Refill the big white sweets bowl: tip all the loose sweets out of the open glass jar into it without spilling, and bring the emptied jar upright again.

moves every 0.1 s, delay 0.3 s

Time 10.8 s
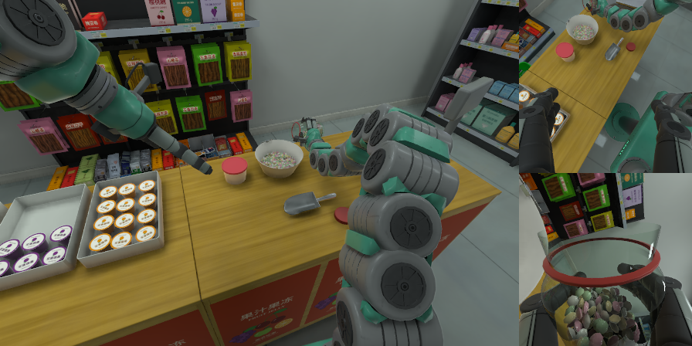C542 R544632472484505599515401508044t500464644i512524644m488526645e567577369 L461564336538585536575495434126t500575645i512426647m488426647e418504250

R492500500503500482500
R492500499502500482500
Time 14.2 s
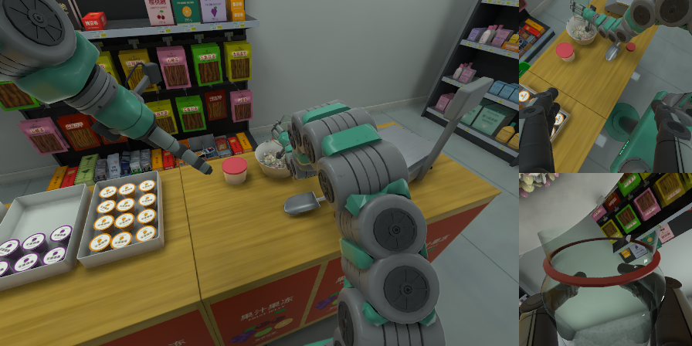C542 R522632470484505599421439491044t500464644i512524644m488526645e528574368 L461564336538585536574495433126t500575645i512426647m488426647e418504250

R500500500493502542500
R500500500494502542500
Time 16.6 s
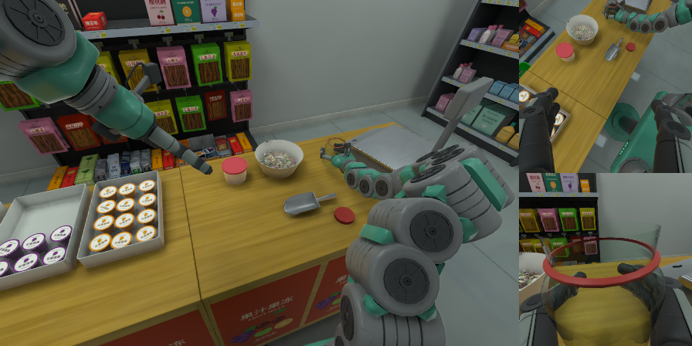C542 R574651459479515597598497522044t500464644i512524644m488526645e602592352 L461564336538585536575495434126t500575645i512426647m488426647e418504250

R501506501
hold
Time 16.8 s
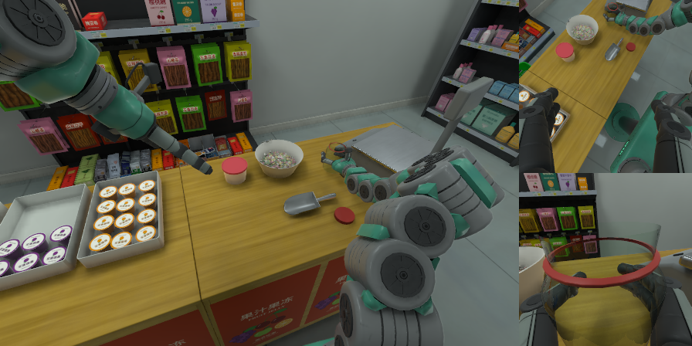C542 R576658459479516596598500522044t500464644i512524644m488526645e603596354 L461564336538585536575495434126t500575645i512426647m488426647e418504250

hold
R500501500t500524494i500487497m500482495
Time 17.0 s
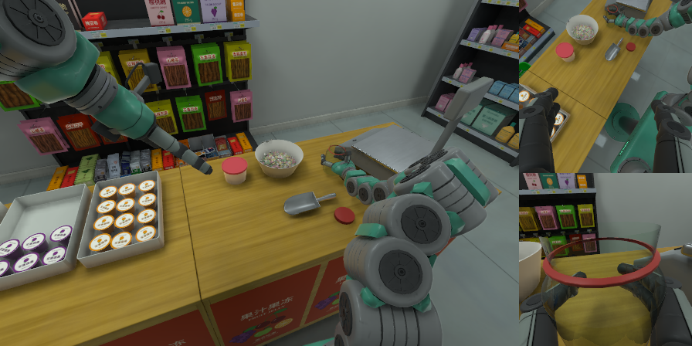C542 R577661460479516596598500521044t500464644i512524644m488526645e602599356 L461564336538585536575495434126t500575645i512426647m488426647e418504250

Rt500508499i500495499m500494499
Rt500499500i500501500m500501500
Rm500501500
Rt500500499i500502500m500501500
Rt500500499i500502500m500502500
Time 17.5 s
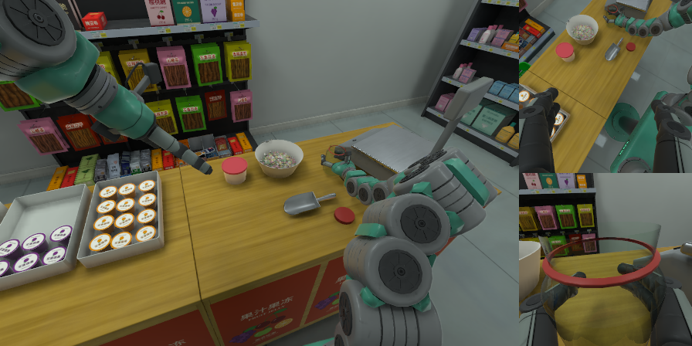C542 R577661460479516597598500521045t500463644i512525644m488526645e602599356 L461564336538585536575495434126t500575645i512426647m488426647e418504250

Rt500497500i500507501m500507500
Rt500489501i500518502m500518501
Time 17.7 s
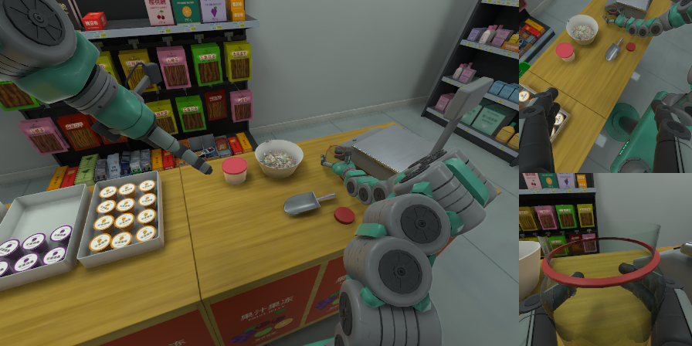C542 R577661460479516596598500521049t500461644i512526644m488527645e602599356 L461564336538585536575495434126t500575645i512426647m488426647e418504250

Rt500482501i500527501m500524500
Rt500481501i500528501m500522501
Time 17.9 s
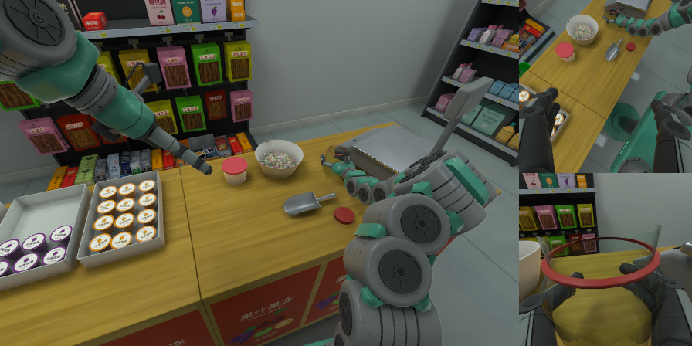C542 R577661460479516596598500521051t500460644i512528644m488528645e602599356 L461564336538585536575495434126t500575645i512426647m488426647e418504250

Rt500483500i500520500m500519500
Rt500488501i500513500m500515500
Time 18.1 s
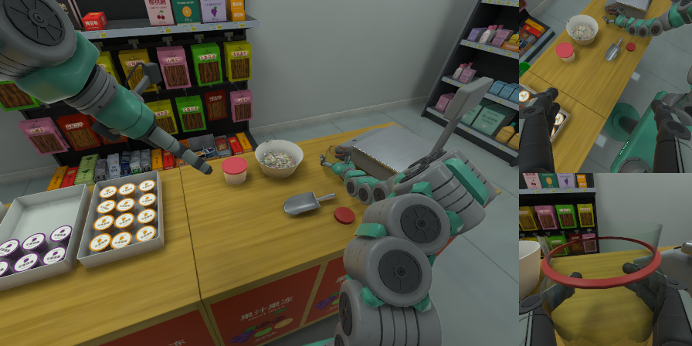C542 R577661460479516596598500521061t500456644i512535645m488535646e602599356 L461564336538585536575495434126t500575645i512426647m488426647e418504250

Rt500492500
Rt500497500m500505500
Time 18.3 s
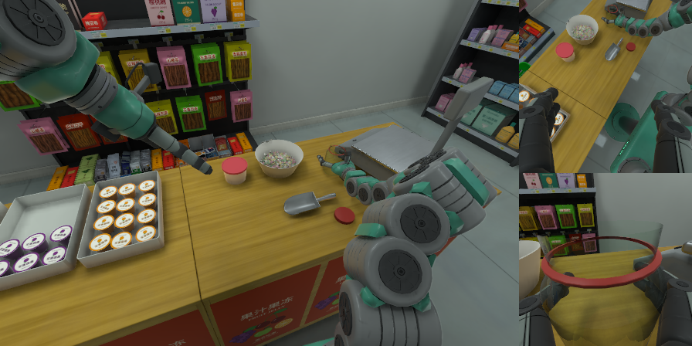C542 R577661460479516596598500521091t500443645i512553646m488551646e602599356 L461564336538585536575495434126t500575645i512426647m488426647e418504250

Rt500500499
Rt500501500
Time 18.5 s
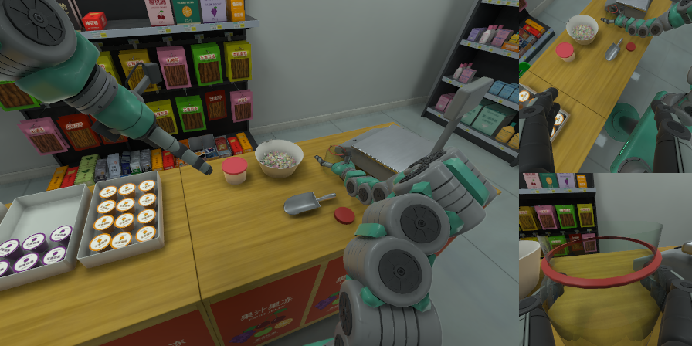C542 R577661460479516596598500521110t500434645i512563646m488561647e602599356 L461564336538585536575495434126t500575645i512426647m488426647e418504250

R500499499t500501500
R501498494
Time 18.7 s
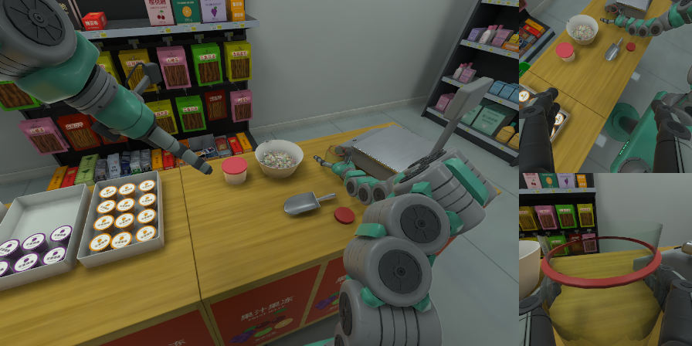C542 R577661460479516596598500521117t500431646i512566646m488565647e602599356 L461564336538585536575495434126t500575645i512426647m488426647e418504250

R503497486
R506493475497500500500
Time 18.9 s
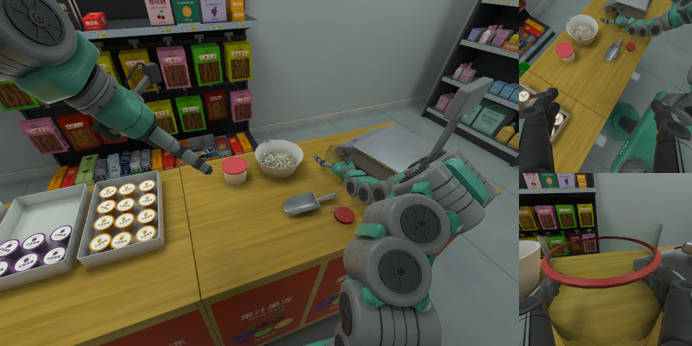C542 R577661460479516596598500521116t500432645i512566646m488566647e602599356 L461564336538585536575495434126t500575645i512426647m488426647e418504250

R508487466494500499500
R509481462491500498500
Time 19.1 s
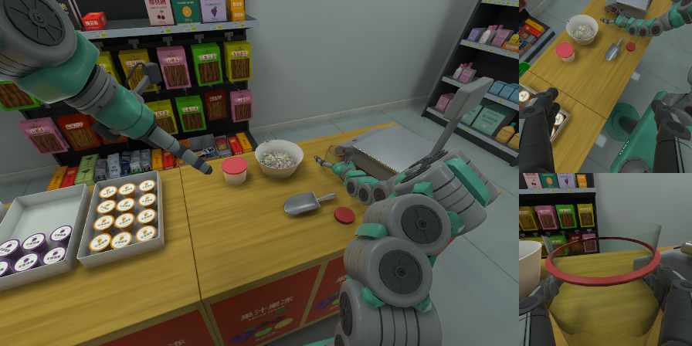C542 R577661458479516596598500521116t500433645i512566646m488566647e603599355 L461564336538585536574495433126t500575645i512426647m488426647e418504250

R509475463488500498500
R506471465485499498500
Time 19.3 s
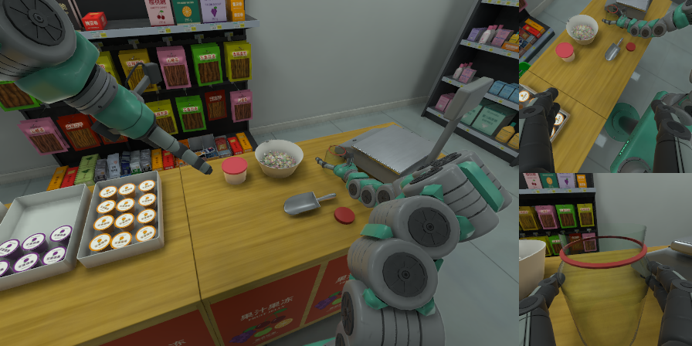C542 R578660454480517596598500521116t500433645i512566646m488566647e606597350 L461564336538585536574495433126t500575645i512426647m488426647e418504250

R506466468484498497500
R505464473484498497500
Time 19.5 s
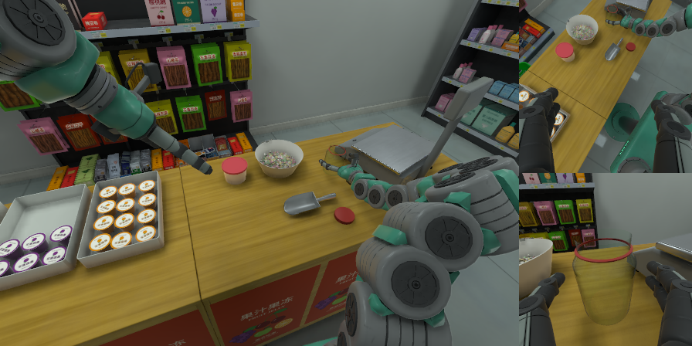C542 R580656446481523595598499520116t500433645i512566646m488566647e611592340 L461564336538585536574495433126t500575645i512426647m488426647e418504250

R504464477483499497500
R503464481483500497500
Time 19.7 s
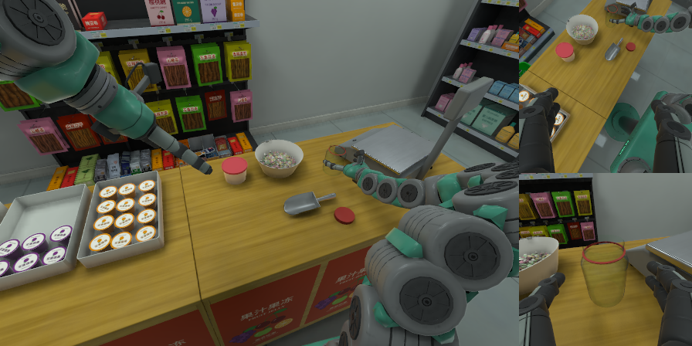C542 R582650438482533593598500520116t500433645i512566646m488566647e613583331 L461564336538585536574495433126t500575645i512426647m488426647e418504250

R502465485485500497500
R502473490488500498500
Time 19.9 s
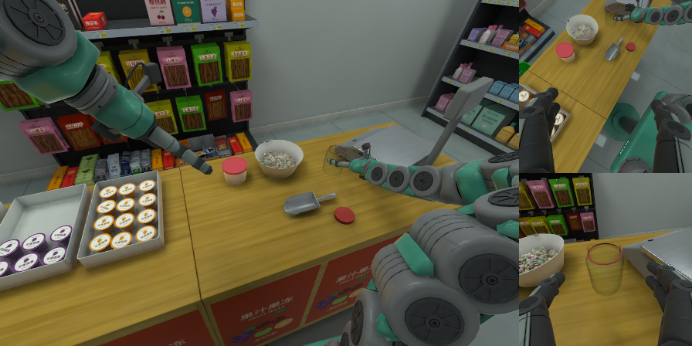C542 R583642432482543588598500521116t500433645i512566646m488566647e612571325 L461564337538585536574495433126t500575645i512426647m488426647e418504250

R502482494492500498500
R500493497
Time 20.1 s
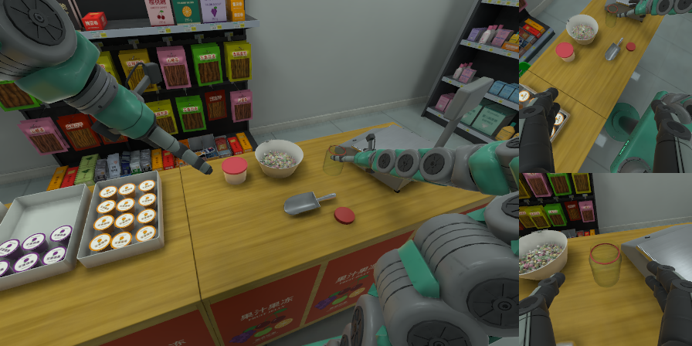C542 R584637429482551584598500521116t500433645i512566646m488566647e608559321 L461564336538585536574495433126t500575645i512426647m488426647e418504250

R500497499498500500500
hold
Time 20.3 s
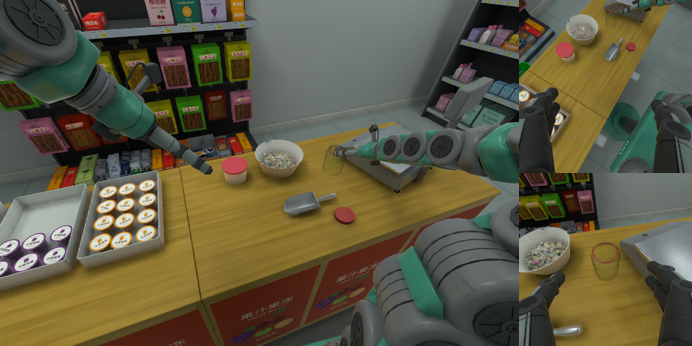C542 R584629425484561578598500520116t500433645i512566646m488566647e605552319 L461564336538585536574495433126t500575645i512426647m488426647e418504250

hold
hold
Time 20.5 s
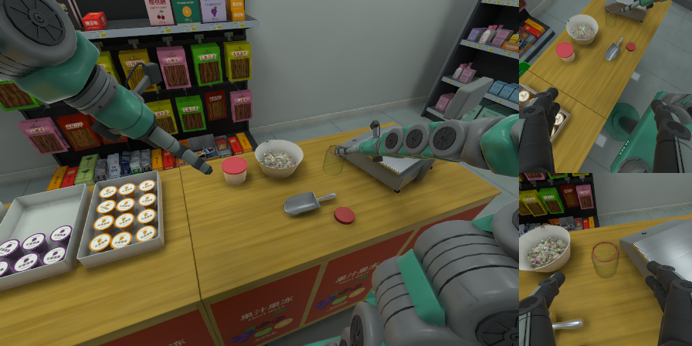C542 R584627424484564576598500521116t500433645i512566646m488566647e604549319 L461564336538585536575495434126t500575645i512426647m488426647e418504250

hold
hold
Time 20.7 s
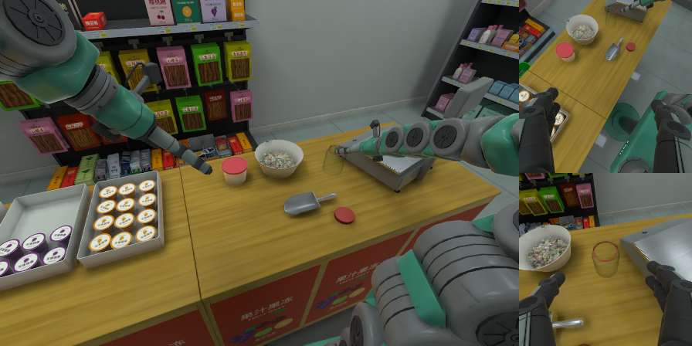C542 R584627424484564575598500521116t500433645i512566646m488566647e604549319 L461564336538585536575495434126t500575645i512426647m488426647e418504250

hold
hold
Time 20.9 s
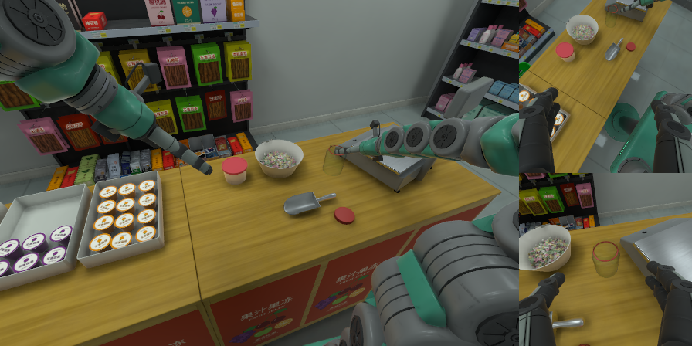C542 R584627424484564575598500521116t500433645i512566646m488566647e604549319 L461564336538585536575495434126t500575645i512426647m488426647e418504250

hold
hold
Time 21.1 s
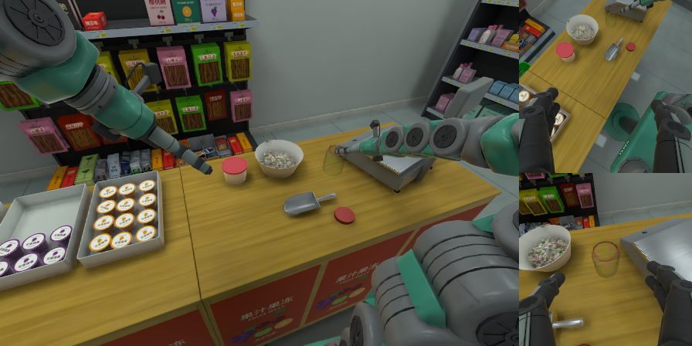C542 R584627424484564575598500521116t500433645i512566646m488566647e604549319 L461564336538585536575495434126t500575645i512426647m488426647e418504250

hold
hold
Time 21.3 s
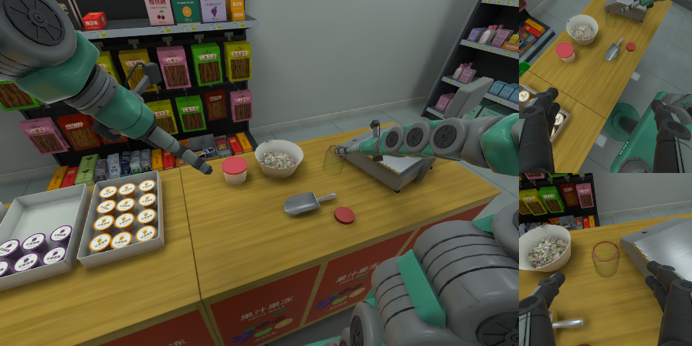C542 R584627424484564575598500521116t500433645i512566646m488566647e604549319 L461564336538585536575495434126t500575645i512426647m488426647e418504250

done
